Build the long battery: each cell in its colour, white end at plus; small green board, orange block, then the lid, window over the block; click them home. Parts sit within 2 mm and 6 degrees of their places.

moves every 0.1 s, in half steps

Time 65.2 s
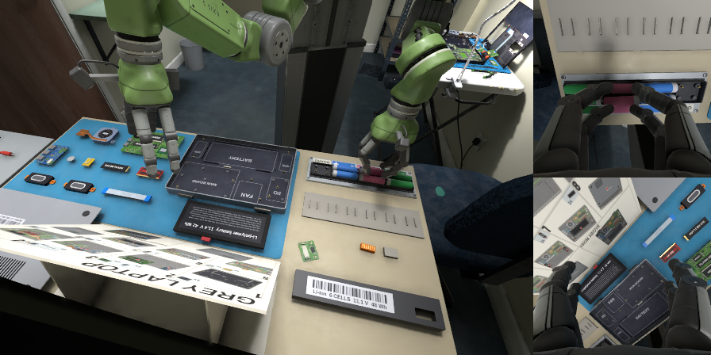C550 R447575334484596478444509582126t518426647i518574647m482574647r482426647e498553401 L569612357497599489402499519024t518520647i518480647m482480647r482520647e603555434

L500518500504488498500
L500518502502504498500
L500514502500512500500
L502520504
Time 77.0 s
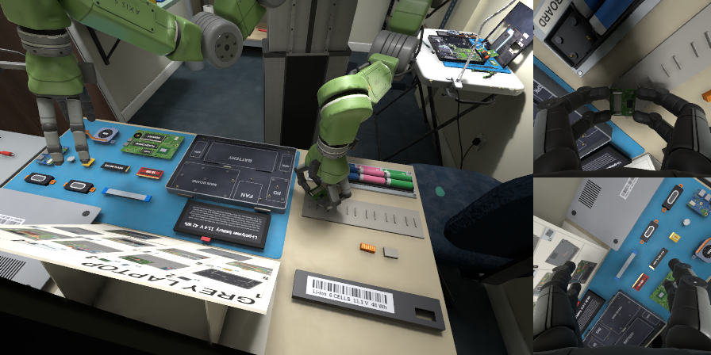C550 R408575341480596482459509591126t518426647i518574647m482574647r482426647e470553398 L532619342500600500555500417030t518524630i518478630m482478630r482523630e574564405

L517500566502564500500
L517502566500564500500
L517502566500564500500e533512548
Re500500500 L517500564502562500500e532512544
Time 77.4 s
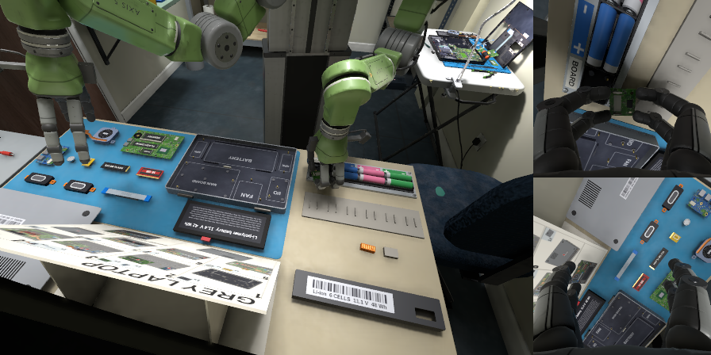C550 R408575341480596482459509591126t518426647i518574647m482574647r482426647e470554397 L536619356500600500511500401030t518524630i518478630m482478630r482523630e582566416

L515500560502558500500
L513500548500544498500
L508502532500530498500
L504500516
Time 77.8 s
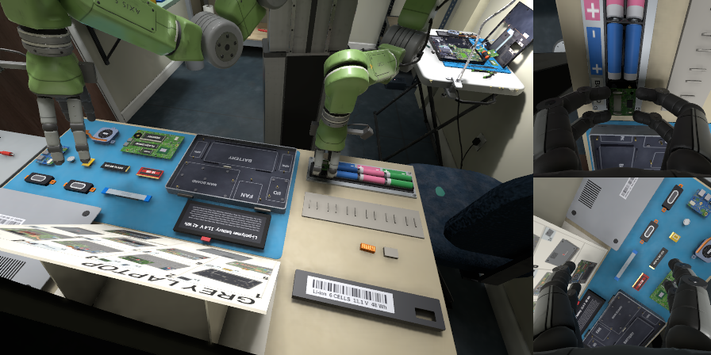C550 R409575341480596482459509591126t518426647i518574647m482574647r482426647e470553397 L538619365501600500481500402030t518524630i518478630m482478630r482523630e587567422

L502500506502504500500
hold
hold
hold
hold
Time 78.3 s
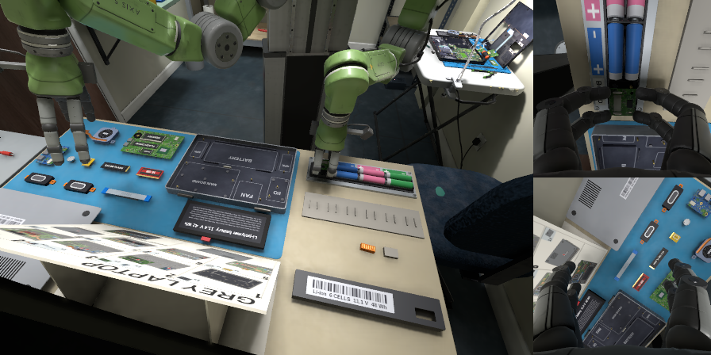C550 R408575341480596482459509591126t518426647i518574647m482574647r482426647e470553397 L538619365501600501480501402030t518524630i518478630m482478630r482523630e587566423

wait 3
L500500500
hold
Li500504499
hold
Lt500498499
Le502486502
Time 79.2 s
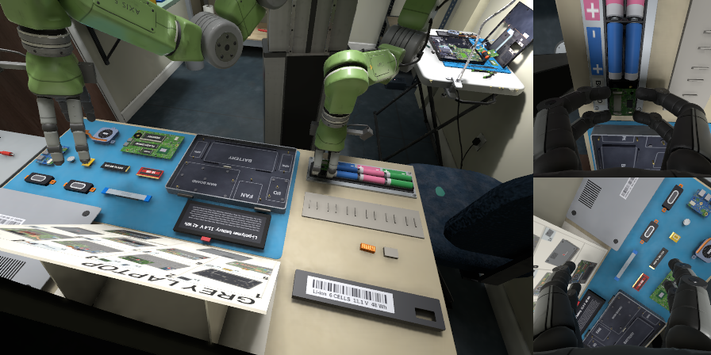C550 R408575341480596482459509591126t518426647i518574647m482574647r482426647e470553398 L538619365501600501481501402030t518524630i518478630m482478630r482523630e587566422

L502506502
L502516502
L502520502500498502500
L502516502
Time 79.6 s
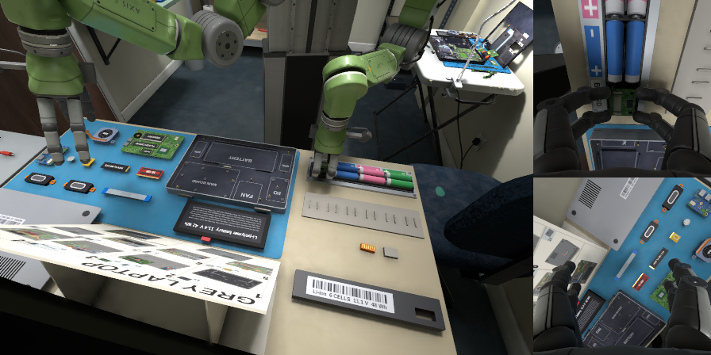C550 R408575341480596482459509591126t518426647i518574647m482574647r482426647e471553398 L538622365500600501481501402030t518524630i518478630m482478630r482523630e588565423

L502510502
L502502502498500500500r500494498
hold
hold
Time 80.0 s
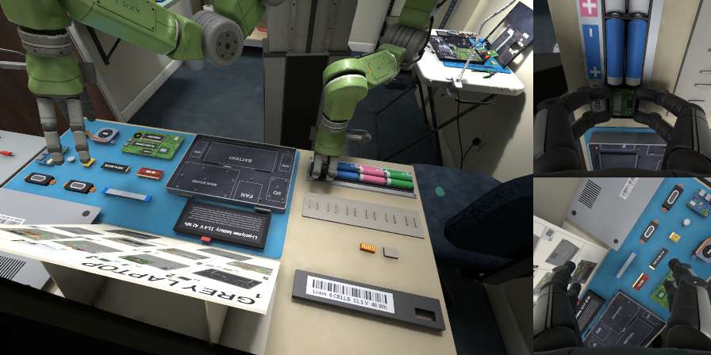C550 R408575341480596482459509591126t518426647i518574647m482574647r482426647e471553398 L538623365500600500481500402030t518524630i518478630m482478630r482523630e588566423

Lt500499499i500503499m500503499r500496498
Li500501500m500501500r500499500
Lt500501500i500499500m500499500r500501500
Lt500502500i500498500m500498500r500502500
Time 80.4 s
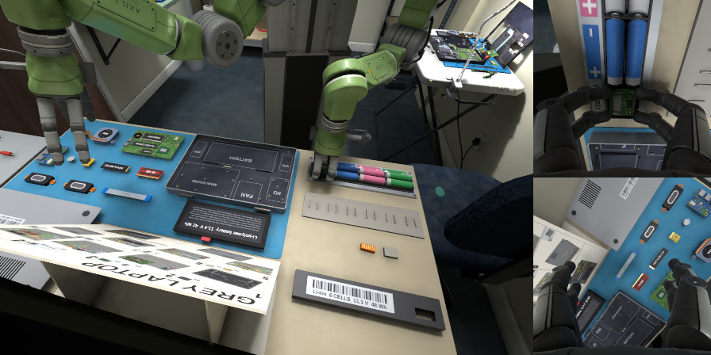C550 R408575341480596482459509591126t518426647i518574647m482574647r482426647e471553398 L538623365500600500481500402031t518524630i518478630m482477630r482523630e588566423

Lt500503500i500497500m500497500r500503500
Lt500506500i500493500m500493500r500507500
hold
Lt500503501i500495500m500495500
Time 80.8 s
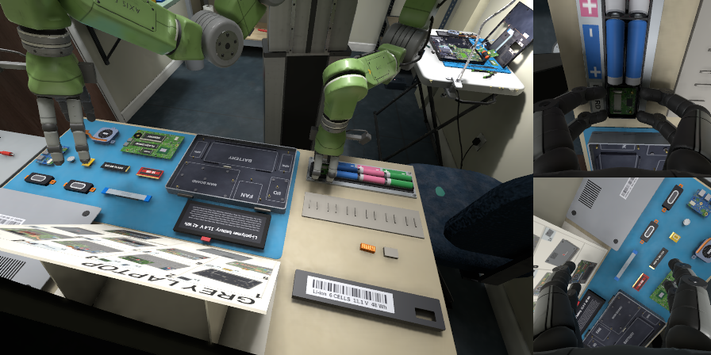C550 R408575341480596482459509591126t518426647i518574647m482574647r482426647e471553398 L538623365500600500481500402043t518530630i518471631m482471631r482529630e588566423

hold
hold
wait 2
L502480498502494500500t500497500i500505500m500505500r500494500
L502464492502486498500t500492500r500490500
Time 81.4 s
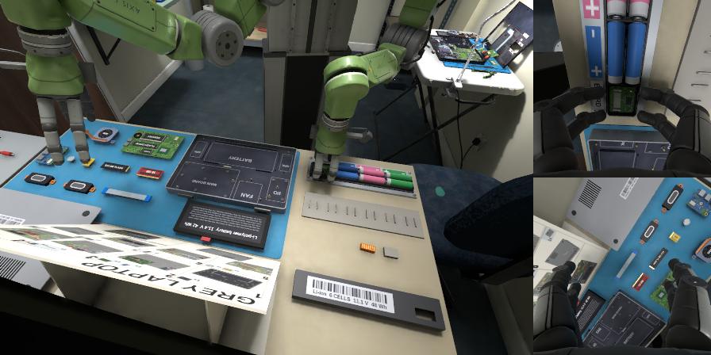C550 R408575341480596482459509591126t518426647i518574647m482574647r482426647e471553398 L538620365500600501485501401041t518529631i518472631m482472631r482528630e588565423

L504472478504466494500i500505500m500505500r500495500
L508490466506446490500t500496500i500505500m500505500r500495500
L510498460506438490500t500499500i500505500m500505500r500497500
L510498460506436490500t500499500
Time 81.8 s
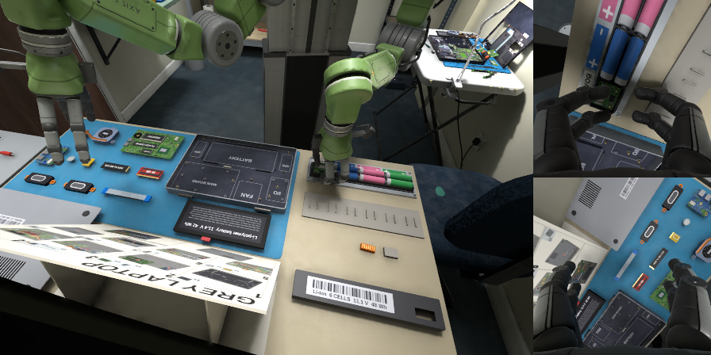C550 R408575341480596482459509591126t518426647i518574647m482574647r482426647e471553398 L540618357506600506523505403029t518523631i518478630m482478630r482522630e582563416

L512498460506436490500t500498500
L512498460506436490500t500500499i500503499m500503499r500497499
L512498460506436488500t500498498i500506498m500506498r500494498
L510496460506436490500t500500499i500501500m500501500r500499500
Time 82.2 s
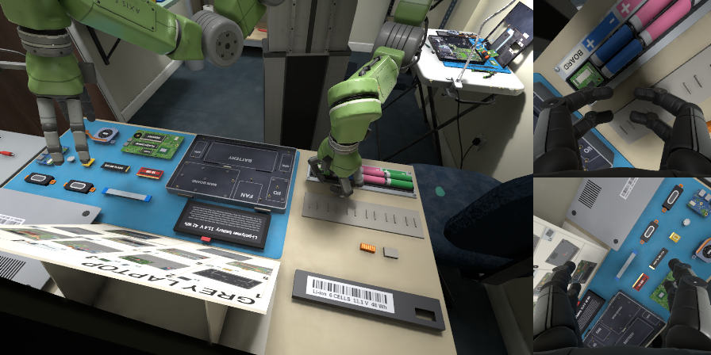C550 R408575341480596482459509591126t518426647i518574647m482574647r482426647e471553398 L541618350509599514562506421025t518521630i518481630m482481630r482519630e576559407

L512496460506436490500t500499501i500498501m500499501r500502501
L512498460506436490500e483484450
L512498460506436490500e485484450
L512498462508436492500e489484450
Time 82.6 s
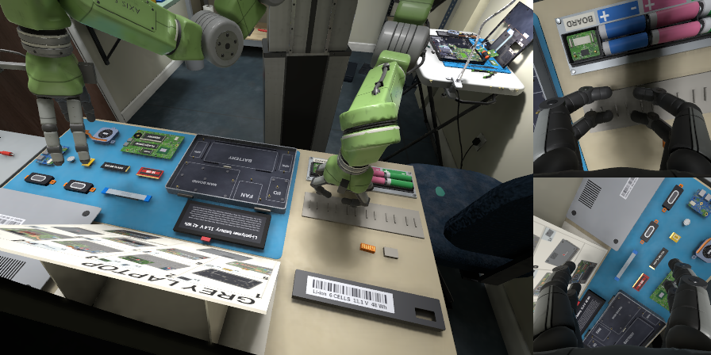C550 R408575341480596482459509591126t518426647i518574647m482574647r482426647e471553398 L544618340507597525594502465025t518521631i518479631m482480631r482520631e572556396

L514496460508436496500m500499500
L514498462508436500500
L514498460510436504500
L516498460510436506500
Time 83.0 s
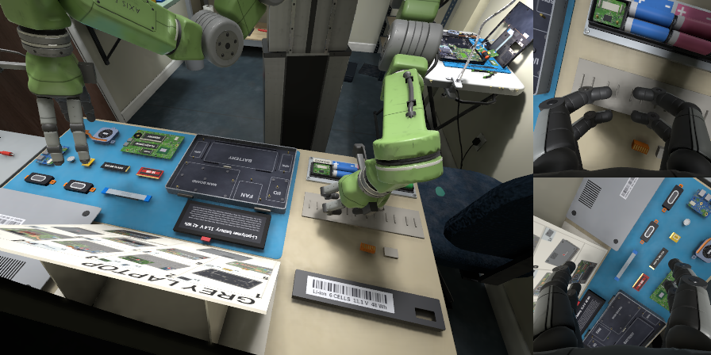C550 R408575341480596482459509591126t518426647i518574647m482574647r482426647e471553398 L546618331492594532599504513025t518521631i518479631m482479631r482520631e572551385

L516498462510436508500
L514498462508436508500
L514498462508436506500
L514498464510436506500
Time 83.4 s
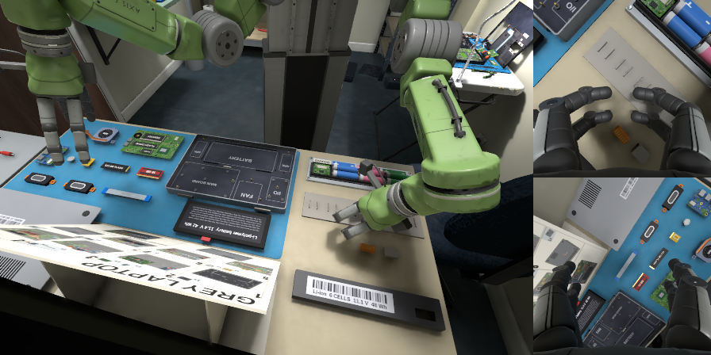C550 R408575341480596482459509591126t518426647i518574647m482574647r482426647e471553398 L548617322472591531582505558025t518521631i518479631m482479631r482520631e576548379

L514498464510436506500
L514498462510436508500
L514498464508438508500
L514498468508442506500
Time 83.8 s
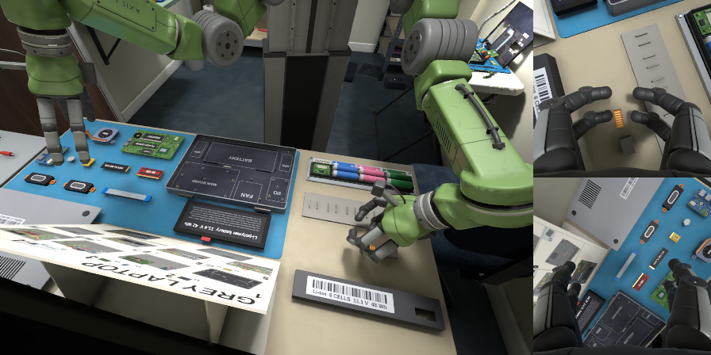C550 R408575341480596482459509591126t518426647i518574647m482574647r482426647e471553398 L550617313455587521546502589025t518521631i518479631m482479631r482520631e581547376

L510498476506454504500
L506498484504470502500
L504498494502486502500
hold
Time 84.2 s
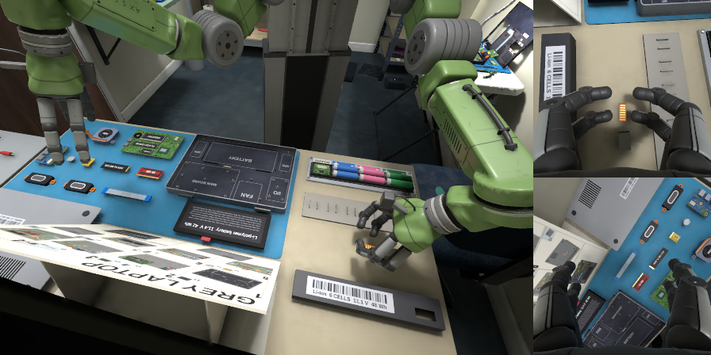C550 R408575341480596482459509591126t518426647i518574647m482574647r482426647e471553398 L551617310450586515528500596025t518521631i518479631m482479631r482520631e582547376

hold
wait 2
L500516504500498500500
L500532506500498498500
L500536506
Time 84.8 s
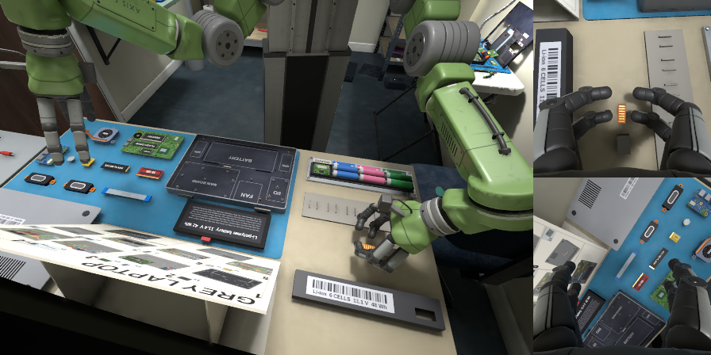C550 R408575341480596482459509591126t518426647i518574647m482574647r482426647e471553398 L551621311451586515528500596025t518521631i518479631m482479631r482520631e582549377

L500530502498500500500
L502518502
hold
hold
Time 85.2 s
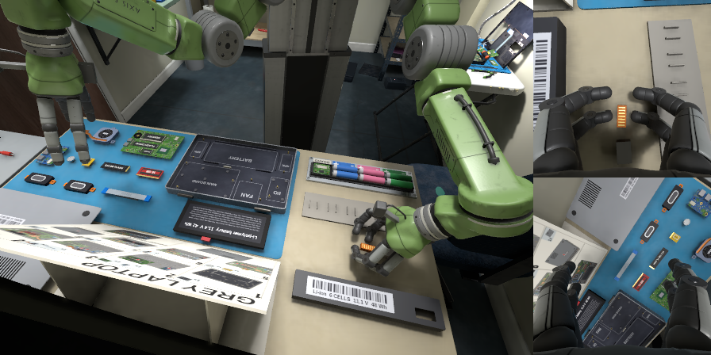C550 R408575341480596482459509591126t518426647i518574647m482574647r482426647e471553398 L551625311451586514528500596025t518521631i518479631m482479630r482520630e582550376

hold
hold
Lt500495499i500505500m500505500r500496500
L500500502
Lt500495500i500505500r500495500
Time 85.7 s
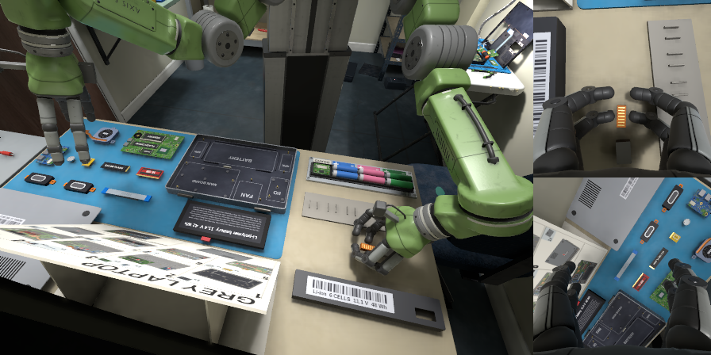C550 R408575341480596482459509591126t518426647i518574647m482574647r482426647e471553398 L551625311451586514528500596017t518516630i518483631m482483630r482517630e582550376

Lt500497500i500505500m500504500r500496500
Li500505500m500504500r500496500
Lt500497500m500504501r500496501
Lt500499500i500501500m500501501r500500501
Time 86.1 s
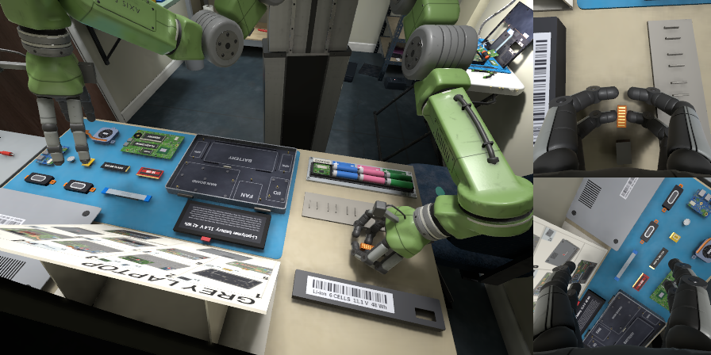C550 R408575341480596482459509591126t518426647i518574647m482574647r482426647e471553398 L551625311451586514528500596009t518513630i518488631m482487631r482513631e582550376

Lt500500499i500502498m500502499r500498499
Lt500500498i500504497m500504497r500496497
hold
Lt500497499i500504499m500505498r500494498
Lt500498500
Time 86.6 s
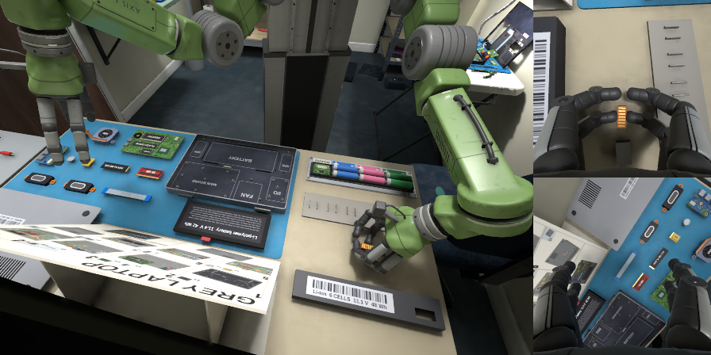C550 R408575341480596482459509591126t518426647i518574647m482574647r482426647e471553398 L551625311451586514528500596005t518512629i518492628m482487630r482513629e582550376

hold
Lm500505498r500495498
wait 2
L502478502t500500502i500496503m500502501r500499501e500500504
L500456508e500500514
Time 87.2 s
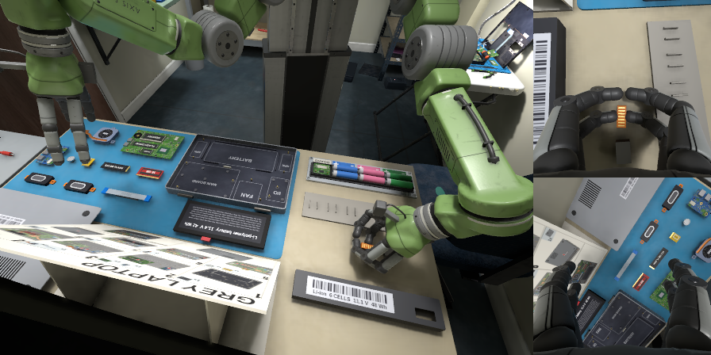C550 R408575341480596482459509591126t518426647i518574647m482574647r482426647e471553398 L551623311451586514527500596003t518511629i518493629m482487630r482512630e582550377

Re500502500 L488454538i500496502e497500544
L477466572500498500500m500503499
L471484594500496500500r500497499
L469496602502496502500m500503499
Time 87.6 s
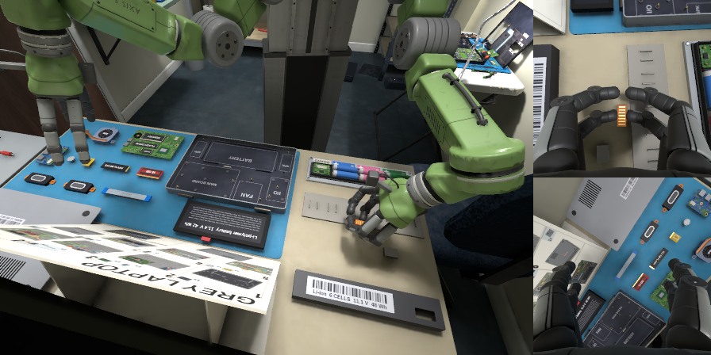C550 R408575341480596482459509591126t518426647i518574647m482574647r482426647e471553398 L547616323451586512526501597006t518511631i518489631m482487632r482513632e581551392

L467500604502496502500m500504498
L467502604502496502500r500496498
L469502604502496502500
L469502602502496502500m500504498
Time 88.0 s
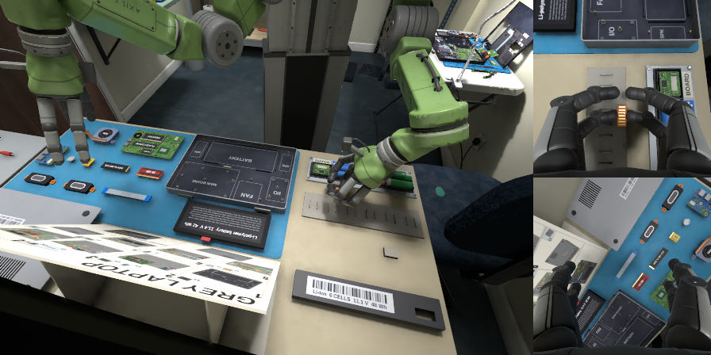C550 R408575341480596482459509591126t518426647i518574647m482574647r482426647e471553398 L540616345450586511522500597007t518511631i518489631m482487631r482513632e582552414

L469500600502496502500
L471500594m500505498r500495498e523498582
L479500574500498502500r500495497e523504562
Re498500500 L487500550m500505497e518510542
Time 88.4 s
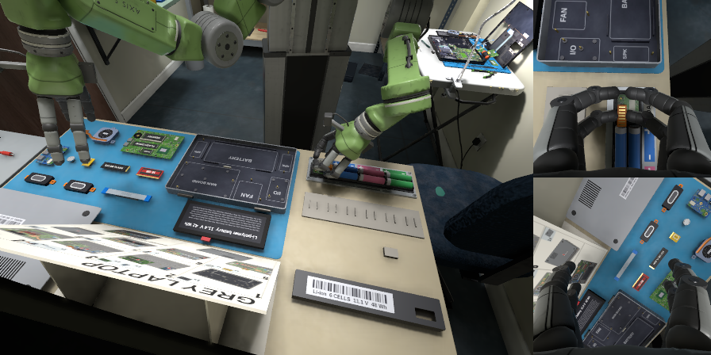C550 R408575341480596482460509591126t518426647i518574647m482574647r482426647e470553398 L534616364450586510520500598007t518511631i518489631m482488631r482513631e587551431

L494500524
L498502508r500495497
L500500500m500505497r500494497
hold
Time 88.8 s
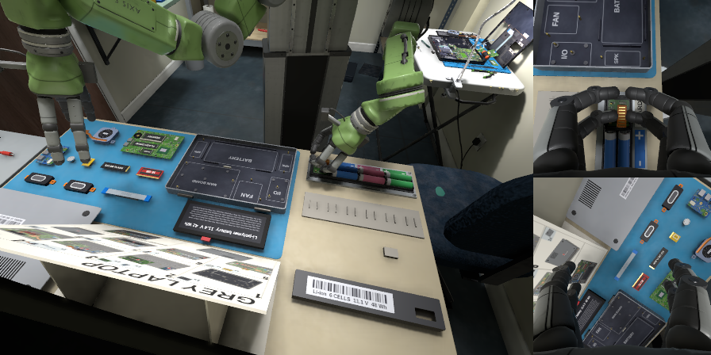C550 R409575341480596482459509591126t518426647i518574647m482574647r482426647e470553398 L533616367450586510520500598007t518511631i518489631m482488631r482512631e588552434

Lm500506497
hold
hold
L502508502r500493497
L502516502
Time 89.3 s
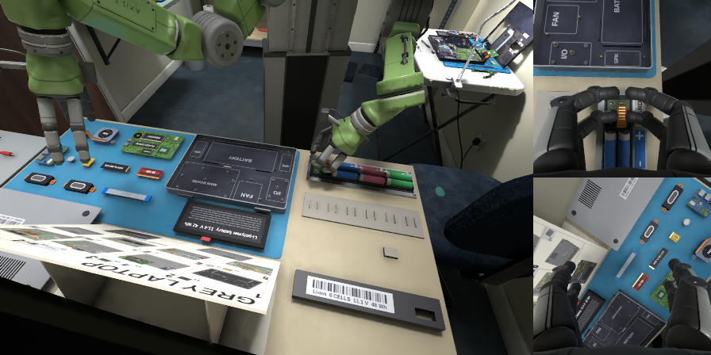C550 R408575341480596482459509591126t518426647i518574647m482574647r482426647e470553398 L533617367449586510520500598007t518511631i518489631m482488631r482512631e588552434

L500518502500498500500
L500516502m500507497
L502510502
hold
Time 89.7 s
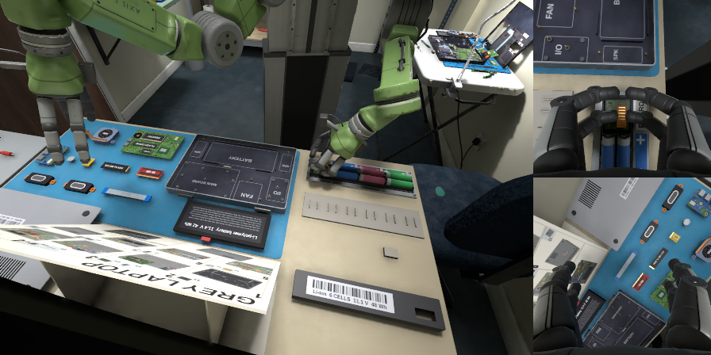C550 R408575341480596482459509591126t518426647i518574647m482574647r482426647e470553398 L533620367449586510519500598007t518511631i518489631m482488631r482512631e588553434

hold
Lr500493497
Lt500503500i500497500m500504497r500495497
Lt500508500i500492500m500498497r500501497
Lm500497497r500503497
Lm500496498r500504498
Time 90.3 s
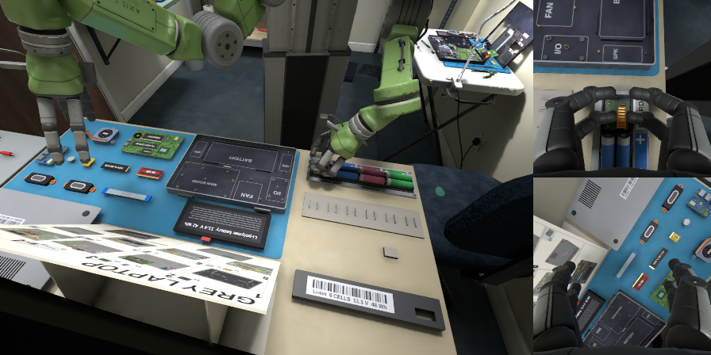C550 R408575341480596482459509591126t518426647i518574647m482574647r482426647e470553398 L533620368450586510519500598019t518518631i518483631m482486629r482513629e588553434

Lm500496500r500504500
Lm500496502r500504502
Lr500503502
Lm500498502
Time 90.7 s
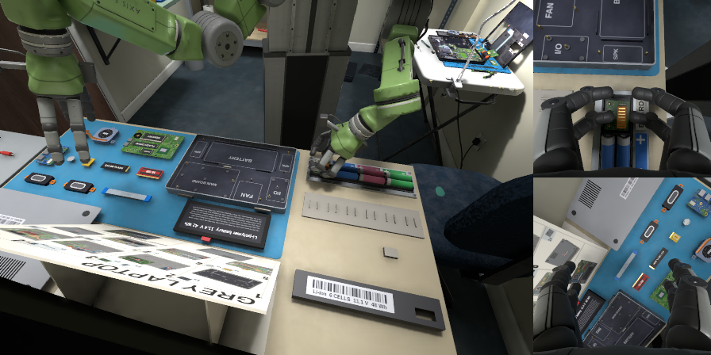C550 R408575341480596482459509591126t518426647i518574647m482574647r482426647e470553398 L533620368449586510519500598022t518519631i518481631m482481630r482518630e588553434

hold
Lr500501501
hold
Lt500496500i500503500m500503500r500498500
Lt500495500i500505500m500505500r500495500
Lt500495500i500505500
Lt500496500i500505500m500505500r500495500
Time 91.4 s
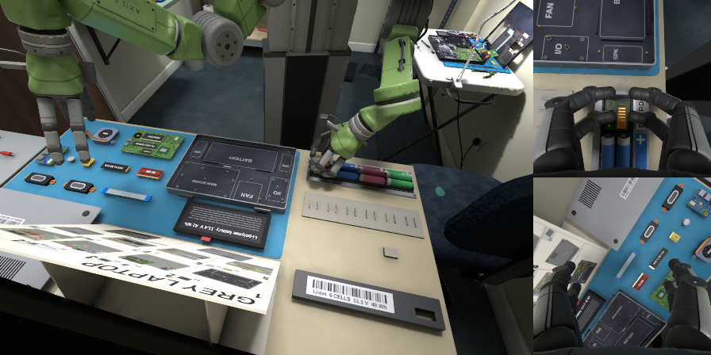C550 R408575341480596482459509591126t518426647i518574647m482574647r482426647e470553398 L533620368449586510519500598014t518515631i518485631m482485631r482515630e588553434

Lt500497500i500504500m500504500r500496500
Lt500501499i500502499m500502499r500498499
Lt500500498i500504497m500504497r500496497
Lm500505497r500495497
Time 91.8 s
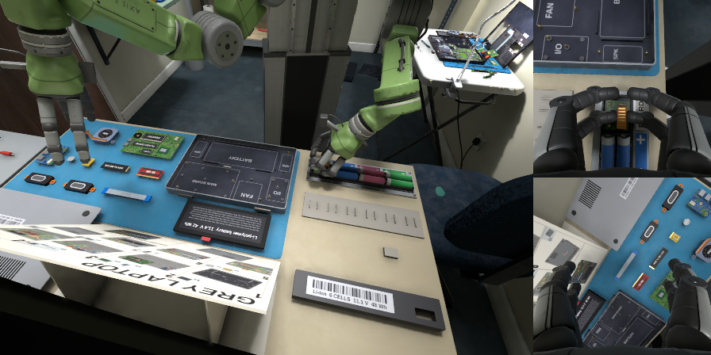C550 R408575341480596482459509591126t518426647i518574647m482574647r482426647e470553398 L533620368449586510519500598008t518513629i518489629m482487630r482513630e588553434

Lt500497499i500504498m500506498r500494498
Lm500505498r500495498
Li500502500
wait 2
Lt500501502i500496503m500501501r500499501
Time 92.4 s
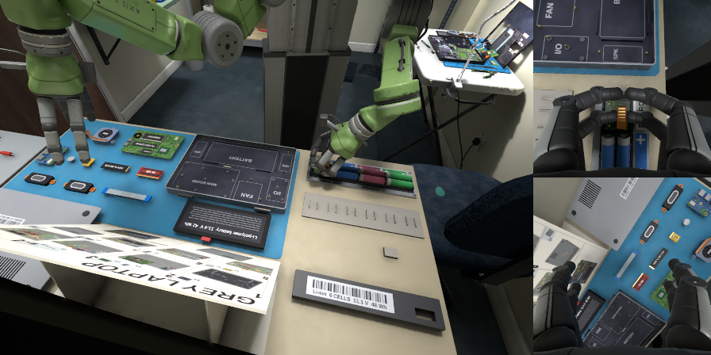C550 R408575341480596482459509591126t518426647i518574647m482574647r482426647e470553398 L533620368449586510519500598002t518511629i518493628m482487630r482512630e588553434

Lm500502501
hold
Lr500497499
Lt500503500i500497500m500500499r500500499
Lt500508500i500492500m500494499r500506499
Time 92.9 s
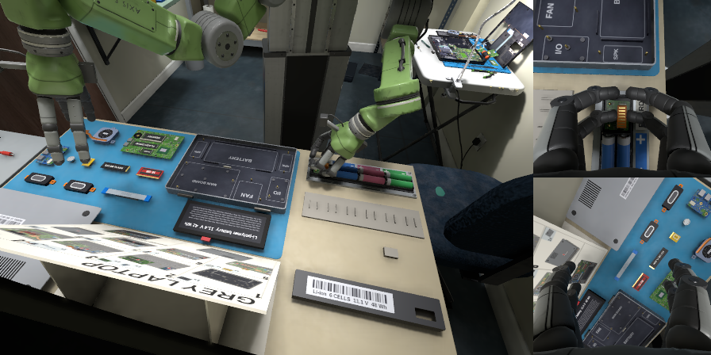C550 R408575341480596482459509591126t518426647i518574647m482574647r482426647e470553398 L533620368449586509519500598008t518512631i518488631m482487632r482513631e588553434

Lm500493499r500507499
Lm500493499
Lm500497500
Lr500501500
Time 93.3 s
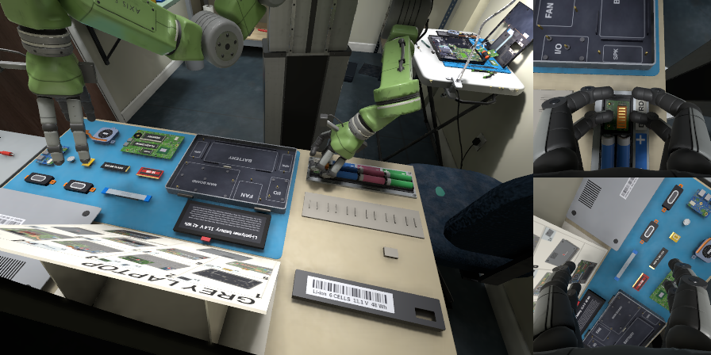C550 R408575341480596482459509591126t518426647i518574647m482574647r482426647e470553398 L533620368449586510519500598023t518520631i518481631m482480631r482520630e588553434

Lm500501500
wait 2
L500490502t500497500i500503500m500503500r500498500
L500480502t500495500i500505500m500505500r500495500
L502478502t500495500i500505500
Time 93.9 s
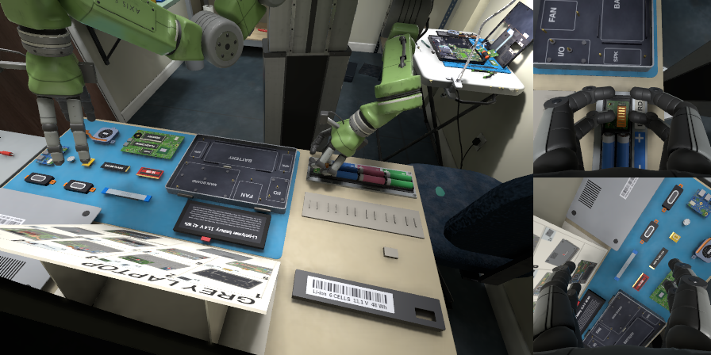C550 R408575341480596482459509591126t518426647i518574647m482574647r482426647e470553398 L533618368449586509519500598016t518516631i518484631m482484631r482517630e588552434

L502482502t500496500i500505500m500505500r500495500
L500490502t500497500i500505500m500505500r500495500
L500496500t500497500i500505500m500505500r500495500
Lt500497500i500505500m500505500r500495500
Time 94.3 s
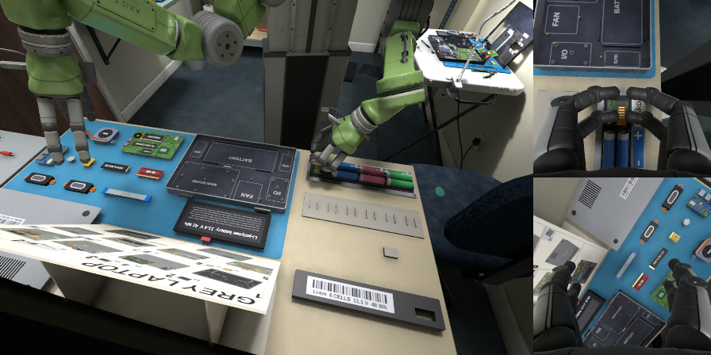C550 R408575341480596482459509591126t518426647i518574647m482574647r482426647e470553398 L533616368449586509519500598007t518512631i518490631m482489631r482511630e588552434

Lt500496500i500505500m500505500r500495500
L502508502t500496500i500505500m500505500r500495500
L502516502t500496500i500504500m500505500r500495500
L502518502t500495500r500496500
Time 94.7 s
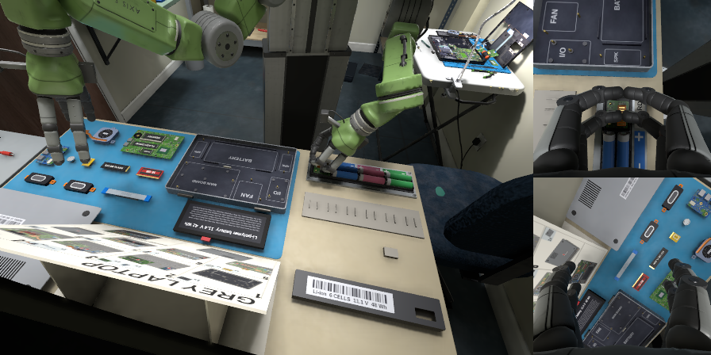C550 R408575341480596482459509591126t518426647i518574647m482574647r482426647e470553398 L533618367449586509519500598000t518508631i518494631m482494630r482507630e588552434

L504518504t500499499i500503498m500503499r500497499
L504524506t500498498i500505497m500504499r500496499
L504528508m500504499r500496499
L504526508m500503500r500496500
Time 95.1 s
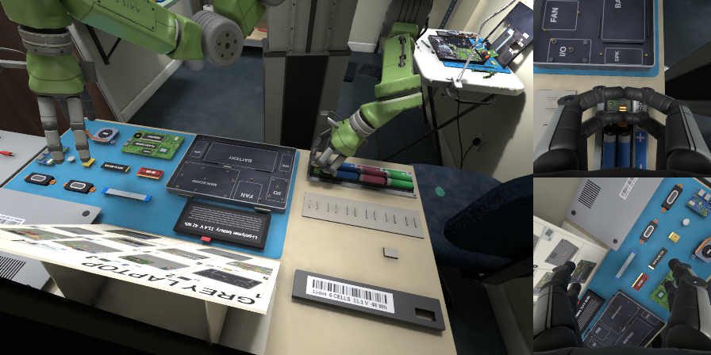C550 R408575342480596481459509591126t518426647i518574647m482574647r482426647e470553398 L533618367450586508518501598000t518507631i518495631m482495628r482507628e588552434

hold
Lr500497501
Lm500503501
L506522508
L506504508
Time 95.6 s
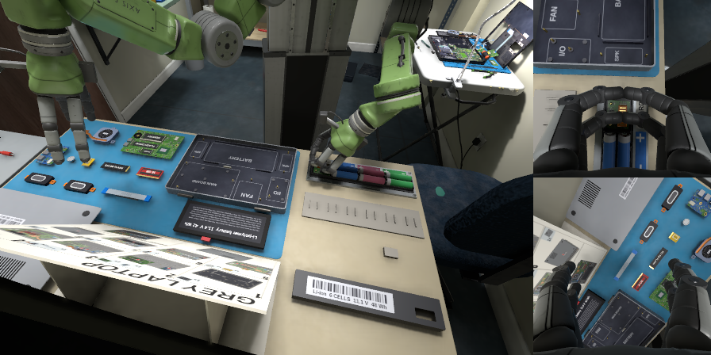C550 R408575342480596481459509591126t518426647i518574647m482574647r482426647e470553398 L533618367450586508518501598000t518507631i518495631m482494628r482507628e588552434

L506484508
L504468506i500503498m500503500
L502460502t500499499
L500474502
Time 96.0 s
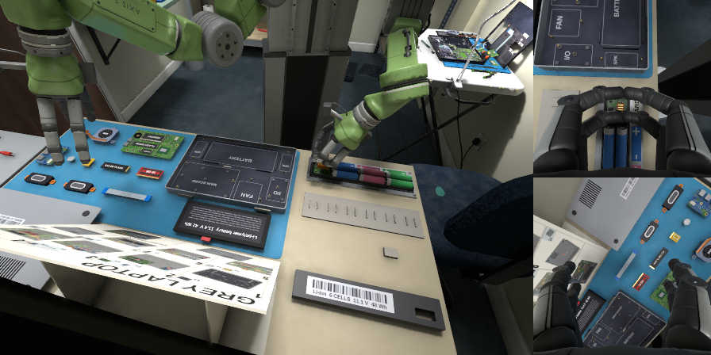C550 R409575341480596482459509591126t518426647i518574647m482574647r482426647e470553398 L534612368450586509519500598000t518508631i518495631m482494630r482507630e588550435

hold
hold
hold
Lt500499499m500502499r500498499
